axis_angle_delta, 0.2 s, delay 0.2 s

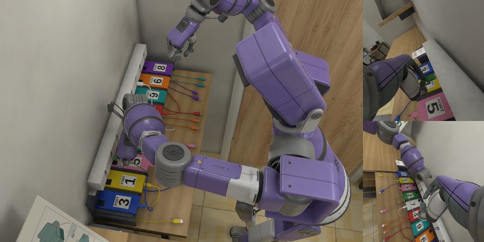R 398 -225 1264, -1 0 -100, 70 71 -1, 4, tips 18 33 107, 18 61 108, 6 44 74, -10 40 66. L 553 51 1007, 12 4 -99, 8 -100 -3, 0, tips 16 -38 107, 19 -52 108, 7 -45 63, -11 -43 56. Base. Camera 256 595 2078, 10 -57 -82, -98 -17 0

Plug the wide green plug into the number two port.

right position: 0.1 0.0 0.0; gripper: 0.4; thumb: 0.0 0.0 0.0; index: 0.0 0.0 0.0; middle: 0.0 -0.1 0.0; ring: 0.0 0.0 0.0
left position: 0.8 0.1 0.2; rotation: -0.36 -0.38 0.85 1.0; thumb: 0.3 -1.5 -0.9; index: 0.3 1.4 -1.0; middle: 0.0 0.0 0.0; ring: 0.0 0.0 0.0
base: 0.0 0.0 0.0
